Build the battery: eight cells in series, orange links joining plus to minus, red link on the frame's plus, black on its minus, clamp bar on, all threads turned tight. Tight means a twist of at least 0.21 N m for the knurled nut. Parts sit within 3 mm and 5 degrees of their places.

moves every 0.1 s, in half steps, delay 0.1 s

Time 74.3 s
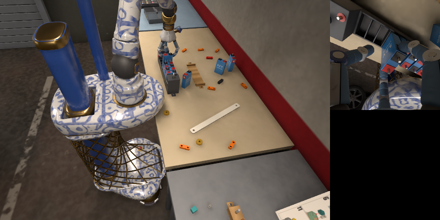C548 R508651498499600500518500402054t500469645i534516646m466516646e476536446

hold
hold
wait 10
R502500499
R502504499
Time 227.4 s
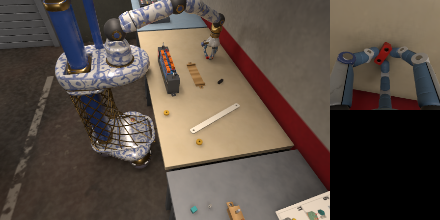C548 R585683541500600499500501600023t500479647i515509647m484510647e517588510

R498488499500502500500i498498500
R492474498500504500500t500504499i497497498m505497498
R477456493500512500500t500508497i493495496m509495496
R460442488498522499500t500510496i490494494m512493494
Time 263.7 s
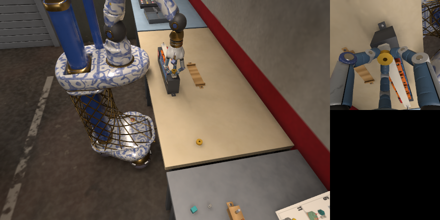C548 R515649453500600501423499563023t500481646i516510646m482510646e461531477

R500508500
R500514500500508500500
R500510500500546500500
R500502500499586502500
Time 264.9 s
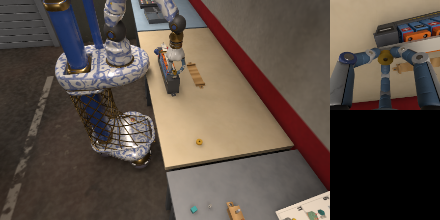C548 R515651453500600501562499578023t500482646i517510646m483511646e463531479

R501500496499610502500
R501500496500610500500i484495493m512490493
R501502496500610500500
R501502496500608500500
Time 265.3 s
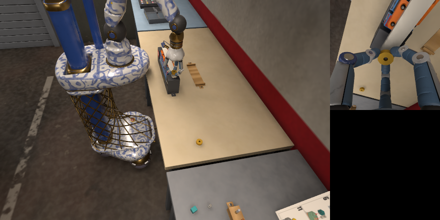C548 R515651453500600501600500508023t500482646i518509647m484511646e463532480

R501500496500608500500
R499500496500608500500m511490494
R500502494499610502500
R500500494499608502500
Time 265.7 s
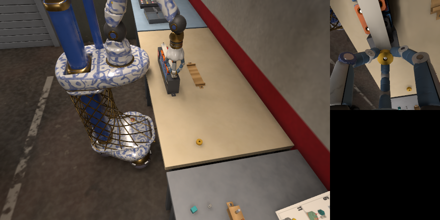C548 R515651454500600501574501433023t500481646i518509646m483510646e464532481

R499500496500606500500e508502515
R497502495500608500500
R497502495499608502500
R497500495499608502500
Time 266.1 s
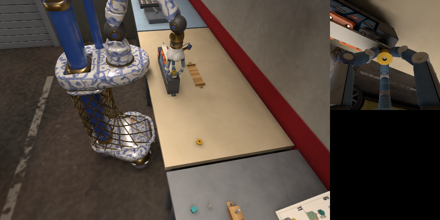C548 R516651453500600501502501400023t500480646i517508646m483509646e466532484

R497500497498608501500
R497502497498610501500t500512495i486498494m512494494
R497502497500608500500
R497502497500608500500t500509497i490498496m510495496
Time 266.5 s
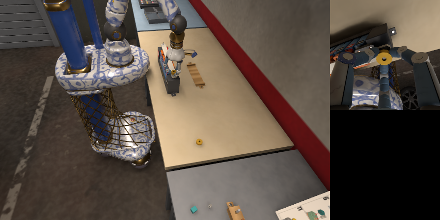C548 R516651453500600501429500430023t500480647i516509646m482508646e467532487

R497502497499608502500t500503499i497499499m504498499
R498500499499602502500t500499500i501500500m501500500
R500500500499564502500t500498500i502500500m500501500
R502500501500514500500t500498500i502501500m499500499
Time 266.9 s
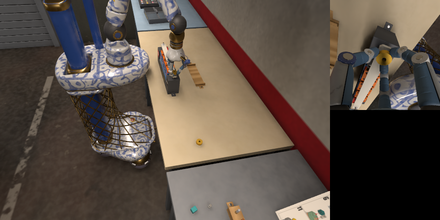C548 R515651453500600501400500502025t500479647i517509646m480509647e469533490

R504500501500458500500t500498500i502502500m498500499
R502500501500414500500t500495500i506504500m495502500
R501498498501398498500m496504500
R500498500501394498500i504503500
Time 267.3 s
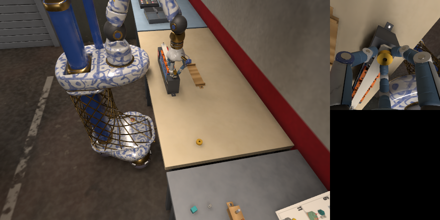C548 R516651453499600501403500478031t500475647i520511646m478510646e469533489

R500500500500394500500
R500500500500394500500t500499500
R500500500501394498500
R500500500501396498500
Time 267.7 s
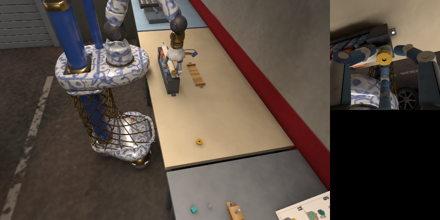C548 R516651453500600501450500414039t500472647i524513646m475514646e467532486

R500498500500396500500
R500498500500394500500
R500500500500394500500
R500500500500394500500
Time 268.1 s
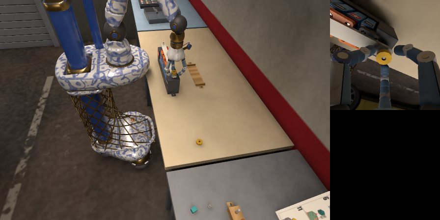C548 R516651453500600501527501404040t500472647i524514646m475514646e465532483

R500500500500394500500
R501500498500394500500
R500500500501392498500
R500500500501392498500
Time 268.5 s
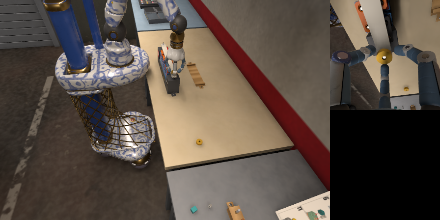C548 R516651453500600500589501454040t500472647i524514646m475514646e465532481

R500498500500394500500
R500498500500396500500
R500500500500394500500
R500500500500392500500
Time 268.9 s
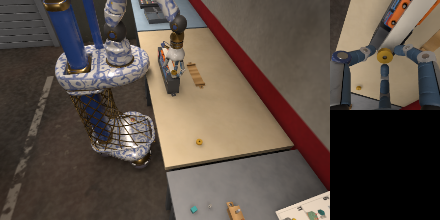C548 R516651453500600501595500533040t500472647i524514646m475514646e464532480

R500500500500394500500
R500500500500394500500
R500500500500394500500
R500500500501392498500
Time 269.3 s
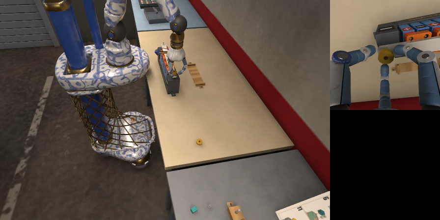C548 R516651453500600501541499591040t500472647i524514646m475514646e463532478

R500500500501396498500
R500498500498394499500t500503500i498499501m502500501
R500498500498394499500t500506500i496498501m504498501
R500500500501402498500i496498500m504498500
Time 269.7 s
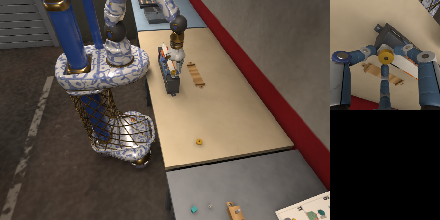C548 R516651453500600501461499592039t500473647i524513646m476514646e463532477

R500500500501438498500t500506500i495497500m505497500
R500500500500480500500t500506500i495497500m505497500
Rt500506500i495497500m505497500
Rt500501500i499500500m503499500
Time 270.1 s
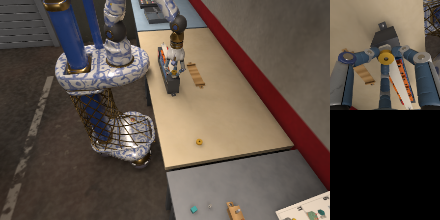C548 R516651453500600501423499564027t500480647i519511647m481511647e462532476

R500500500500508500500t500504498i493496497m506497497
R500500500500546500500t500508496i488493494m511494494
R500500500500586500500
R500500500500604500500t500508496i487494494m510493495
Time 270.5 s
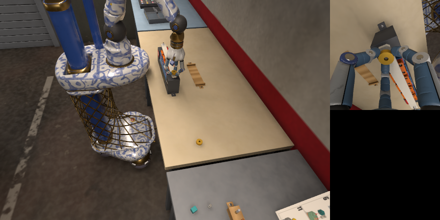C548 R516651453500600501434499575024t500482647i519510647m483511647e462532476

R500500500500606500500t500509496i485494493m510492494
R500500500502606501500t500510495i484494492m511491494
R502498501502608501500t500511495i483494492m512491493
R502498501499606502500
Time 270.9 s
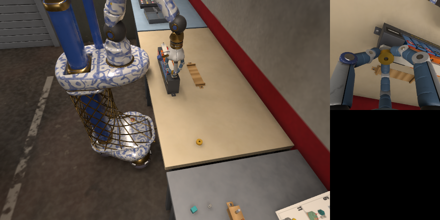C548 R515651453500600501508499600023t500482647i519509647m483510646e463532478

R502500501499606502500
R504498501500606500500i483495492
R504498501500606500500
R504498499500608500500
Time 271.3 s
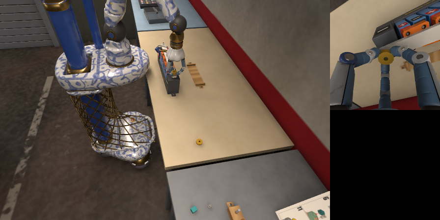C548 R515651453499600501577500563023t500481647i519509647m483510646e463532479

R504498499500606500500
R504498499500608500500
R505498497500608500500
R505498497498606499500
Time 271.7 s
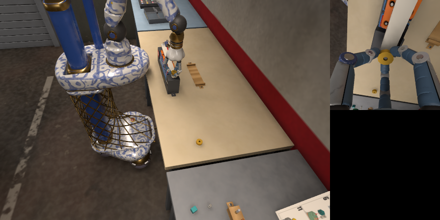C548 R515651454499600501599501487023t500481647i518508647m483510646e464532480

R505498497498606499500i484496493m511492494
R503498497501606498500
R503498497501606498500
R503498497500606500500
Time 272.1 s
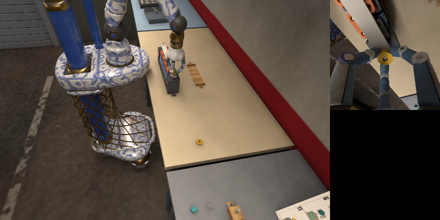C548 R515651454500600501558501419023t500481647i518508646m482509646e465532482

R503498497499606502500
R502498494498604501500e507502517
R501498496498606499500
R499498496498608499500
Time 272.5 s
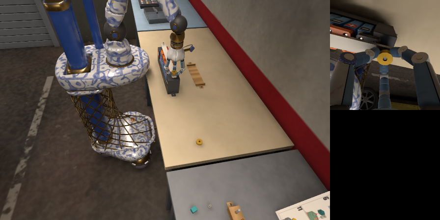C548 R516651454499600501482501402023t500481647i517509646m481508646e466532484

R499498496500606500500i487495494m514493494
R499498498500608500500
R499498498499606502500t500509496i490496495m511495495
R499498498499606502500t500503499i496499499m504498499
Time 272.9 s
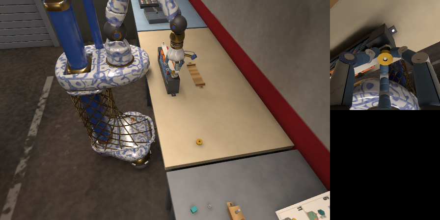C548 R516651454500600501416501446023t500481647i516509646m481509647e467533487

R499498498498600501500t500499500i500501500m499500500
R499500498498562499500t500498500i501501500
R500502500500514500500t500498500i501501500m499500500
R500502500500458500500t500497500i502501500m498500500
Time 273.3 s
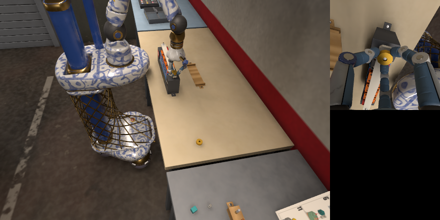C548 R516651453500600501400500509026t500480647i518510647m480510647e469533490

R500500500500414500500t500494500i505503500m495502499
R500498500500396500500t500494500i506503500m495504499
R500498500500394500500i504503500m498503500
R500500500500394500500m500502500
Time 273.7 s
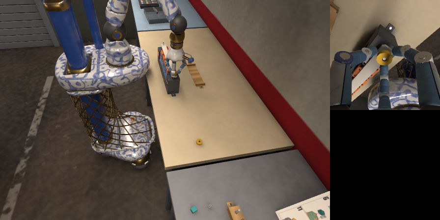C548 R516651453500600501409500458036t500474647i522512647m476512646e468533488

R500500500501394498500i501501500
R500500500501394498500
R500500500500392500500
R500498500500392500500
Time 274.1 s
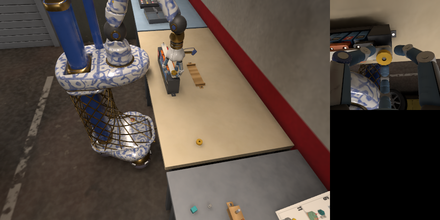C548 R516651453500600501467501405040t500472647i524514647m476514646e466532485

R500498500500394500500
R500500500500394500500
R502500501502394501500
R500500500500394500500
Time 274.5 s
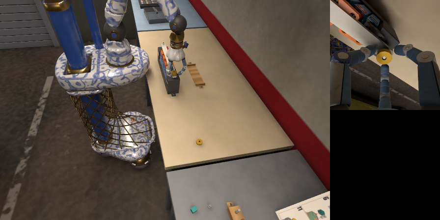C548 R516651453500600500547500412040t500472647i524514647m476514646e465532483

R500500500500394500500
R500500500500394500500
R500500500500394500500
R500498500500392500500
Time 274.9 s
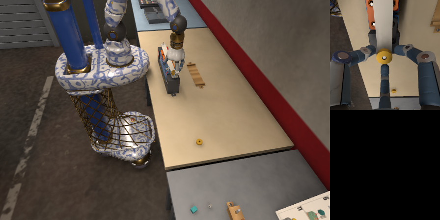C548 R516651453500600501596500473040t500472647i524514647m476514646e465532481

R500498500501394498500
R500500500501394498500
R500500500500394500500
R500500500500394500500
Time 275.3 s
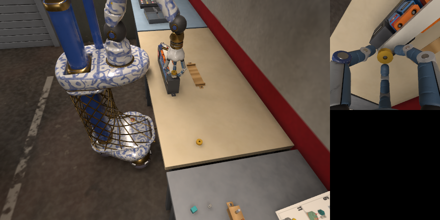C548 R516651453500600501586499552040t500472647i524514647m476514646e463532479

R500500500500392500500
R500500500500392500500
R500500500500394500500
R500500500499396498500
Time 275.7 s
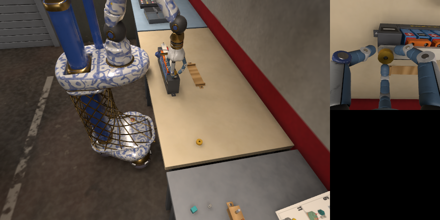C548 R516651453500600501520499598040t500472647i524514647m476514646e463532477

R500498500499394498500t500504500i497498500m502499500
R500498500500394500500t500506500i495497500m504498500
R500500500500400500500t500506500m504498500
R500500500500440500500t500506500i495497500m504498500
